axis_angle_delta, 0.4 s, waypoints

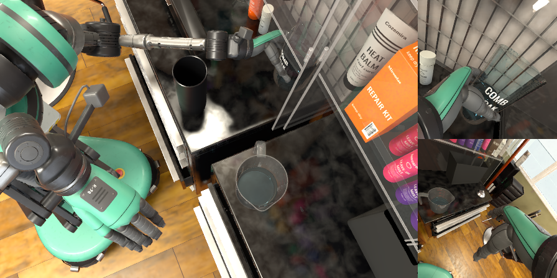R 426 72 386, 0 0 -100, 100 0 0, 96, tips 15 -12 123, 21 106 124, 4 106 125, -13 107 122, -28 104 102. L 476 618 108, 92 7 -38, 7 -100 0, 94, tips 12 10 123, 20 -99 125, 4 -98 125, -13 -98 121, -28 -92 108. Camera 577 78 1030, -17 24 -96, 81 59 1

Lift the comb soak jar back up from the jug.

right position: -0.1 -0.1 0.0; rotation: 0.93 -0.30 0.22 0.1
left position: 0.4 -0.2 -1.4; rotation: -0.08 0.08 0.99 1.0; gripper: 7.9; thumb: 0.6 -5.0 0.1; index: 0.0 2.5 0.2; middle: 0.1 2.1 -0.1; ring: 0.1 0.7 0.1; little: -0.1 0.1 0.0
